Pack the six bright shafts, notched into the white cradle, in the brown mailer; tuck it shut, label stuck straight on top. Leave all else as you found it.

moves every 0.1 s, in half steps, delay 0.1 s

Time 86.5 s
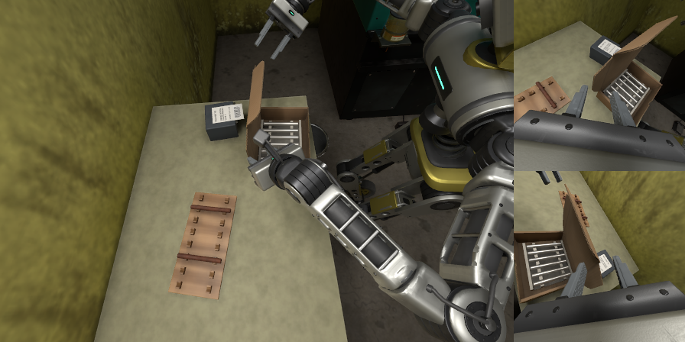C561 R496607409439555444423443528049e584597483 L492621330460564566585500552042e565603246

R499514529483516473500
R499514529483516473493
R499514529483518473500
R499516529483518473500
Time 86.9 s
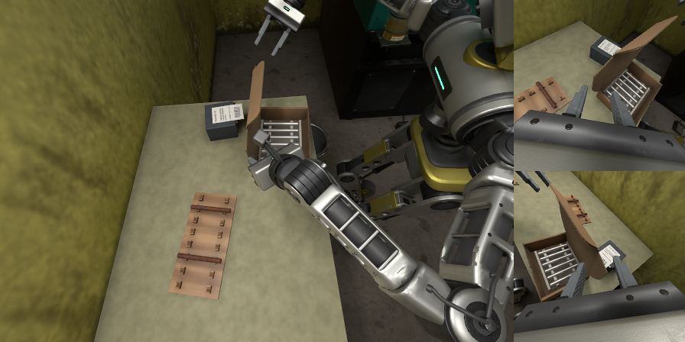C561 R496610416444560443418464544041e586597484 L492621330460564566585500552042e565603246

R498518527481516474500
R497520525481516474500
R493534519484514475500
R491548508487512480500e494504499
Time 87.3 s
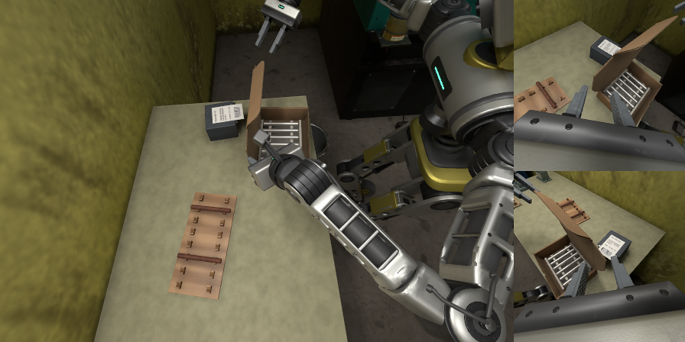C561 R496613422449563441419488558042e587598485 L492621330460564566585500552042e565603246

R488550496492508488500
R489538490
R495524492
hold
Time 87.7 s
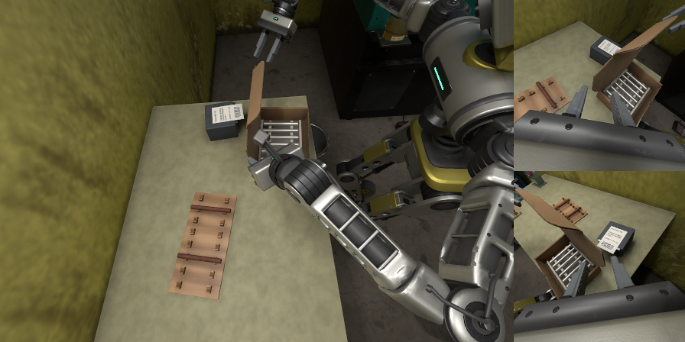C561 R494623422452564440422501563042e585600484 L492621330460564566585500552042e565604246

hold
hold
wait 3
R494510490 L490512514
R489522479 L478528528
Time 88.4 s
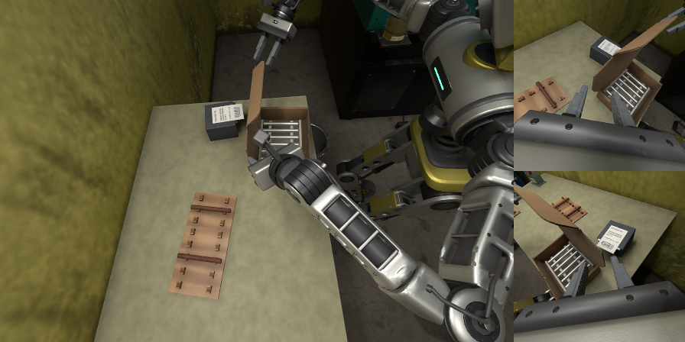C561 R494624422452564440422500563042e585600484 L492621330460564566585500552042e565604246

R482532471 L469540541499502498500
R480534468 L467544545
R482528471 L473540539
R485520481 L482528528
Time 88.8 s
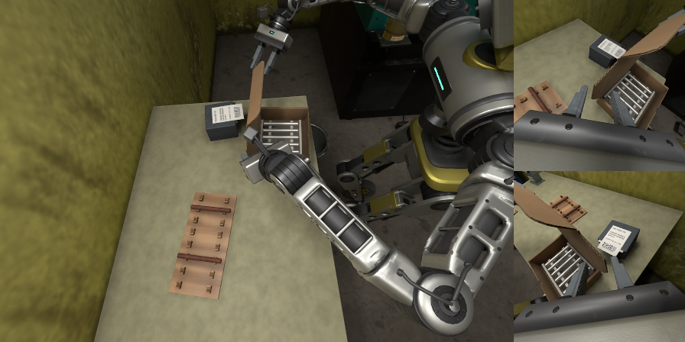C561 R490630416452564440422500563042e581602481 L486629338461564566586499551042e558607252

R494510490 L493512514
R502504496500502500484 L502504506500498500484
R513500499500514500500 L512500500498486501500
R519498500500526500477 L519500497498474501477
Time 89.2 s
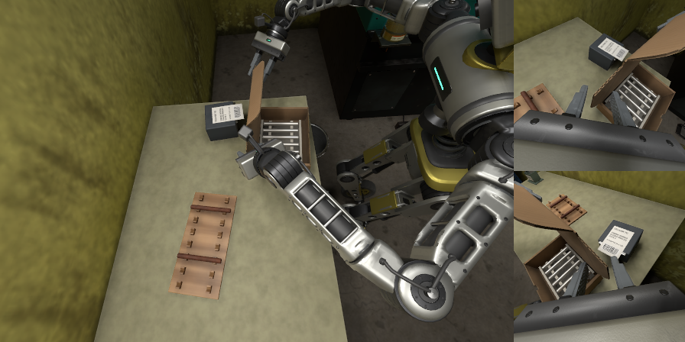C561 R489633413452564441423500563042e579603480 L483633342461564566586499552042e556609255

R522496498500532500500 L523498499501470502500
R520498494500532500477 L520498501500468500472
R517498489500532500500 L519498507502466499500e498494501
R515498486500534500500 L514500510500464500497e489494509
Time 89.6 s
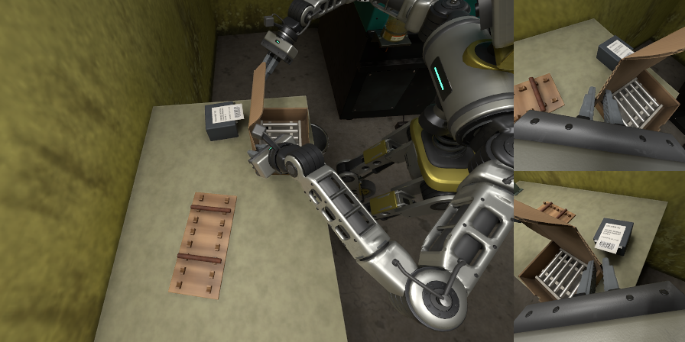C561 R493633413440565453439500579013e583601483 L488633341447565555572500569015e558607253

R513498487500536500500 L514500510500464500500
R512498485498536501500 L513500509500464500500
R511498484498532501500 L513500513502468499500
R511498481500526500500 L514500515502474499500
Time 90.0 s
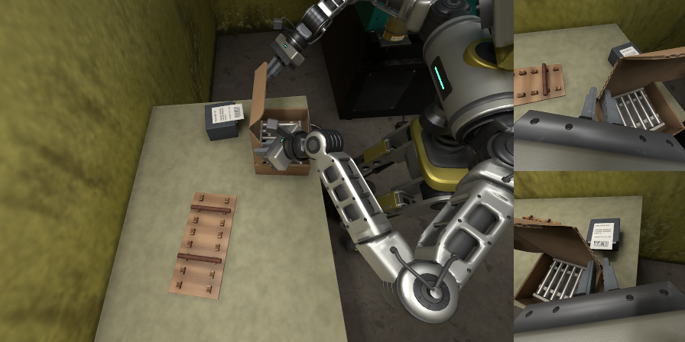C561 R496633412429564471463500593013e582600482 L491633342434564538551501586012e555607255

R512498474500514500500 L517500523500484500500
R512498466 L518500529
R509498466 L515500531500502500500
R504498469500496500507 L511500528500506500508
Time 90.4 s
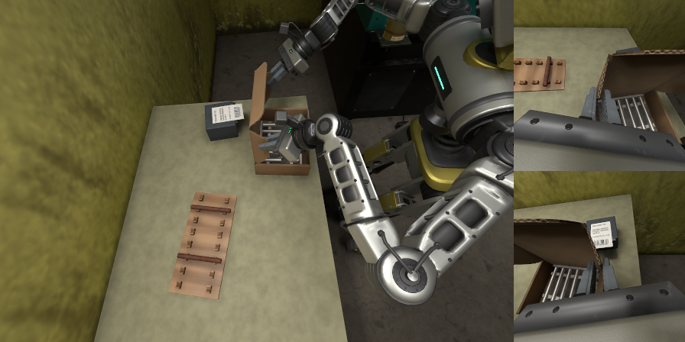C561 R498633407426564480475500597013e577601479 L494633347429564530539500592012e551608261

R502498473500492500500 L510500527499508498500
R499498477500490500505 L508500523499510498506
R499498484 L506500517
R501498494 L504500507
